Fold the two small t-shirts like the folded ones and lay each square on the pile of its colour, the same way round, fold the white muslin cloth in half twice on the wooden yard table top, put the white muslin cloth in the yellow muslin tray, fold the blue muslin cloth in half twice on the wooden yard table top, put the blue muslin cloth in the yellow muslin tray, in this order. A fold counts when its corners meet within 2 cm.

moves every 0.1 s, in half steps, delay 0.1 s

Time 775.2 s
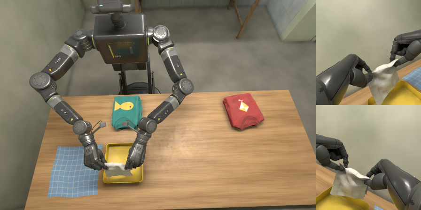C565 R440715270545574451511440421000t514540625i517553626m506545563r490543556l478542551e359681367 L465715271459574447505560580000t515460623i518445624m506455563r490457556l478458551e536707376

R501524476486500497500 L504520472486500501500
R501522480486500497500 L503518476486500501500
R501516484488500497500 L503514482488500501500
R501516488490500499500 L501514486492500502500
R503512490492500500500 L501510488494498500500
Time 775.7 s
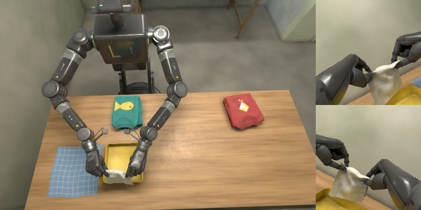C565 R440722263547567442511431428000t514540625i517553626m506545563r490543556l478542551e364698368 L465721263458567438505569572000t515460623i518445624m506455563r490457556l478458551e529713376

R500510492 L501508490494498500500
R500504496496502498500
hold
hold
hold
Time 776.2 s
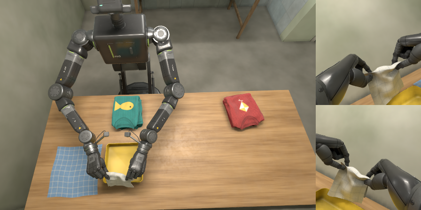C565 R440725261547564439510428431000t514540625i517553626m506545563r490543556l478542551e367705368 L465723260458565436504572569000t515460623i518445624m506455563r490457556l478458551e525715376

L502498502
hold
R500496504
hold
hold
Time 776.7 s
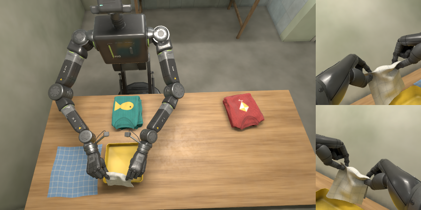C565 R440725261547564439509428431000t514540625i517553626m506545563r490543556l478542551e367705369 L465723260459565436504572569000t515460623i518445624m506455563r490457556l478458551e525715376

R502496502
hold
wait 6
R500496494 L500498494
R501498486 L501498484
R503498482 L501498478
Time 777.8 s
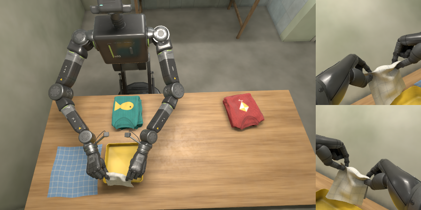C565 R440724260547564439509428431000t514540625i517553626m506545563r490543556l478542551e367705368 L465723259459565436504572569000t515460623i518445624m506455563r490457556l478458551e525715375

R503498482 L501496478
R503496484 L503498480
R501498484 L503498480
R501500484 L501500482
R501502484 L503500482
